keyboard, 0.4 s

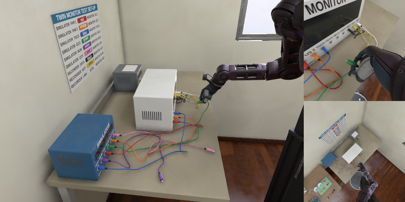R 238 561 937, -34 87 -36, -10 34 93, 1, tips 15 30 89, 15 48 92, 5 38 52, -9 36 47, -18 35 43. Base. Camera 666, -2 49 87, 100 4 0

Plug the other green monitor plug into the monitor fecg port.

> a70 f43 w28 k5 e12 j3 x1
